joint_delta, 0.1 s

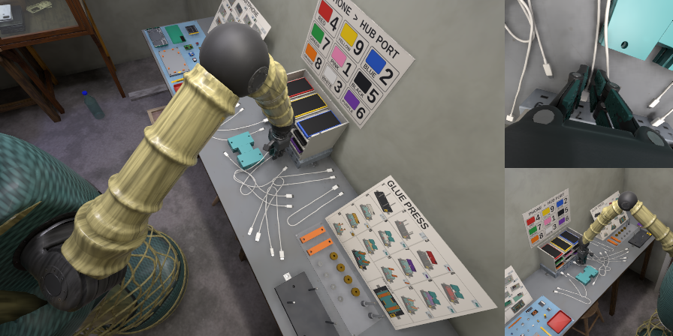R joints 132 7 -3 101 -10 -26 27, 772 -314 33, 8 -4 -100, 42 91 0, 15. Torso joints 653. Base. Camera 191 -501 943, 44 21 -87, 59 -80 10

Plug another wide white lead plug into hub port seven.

R498500501494500496499485 B500500500
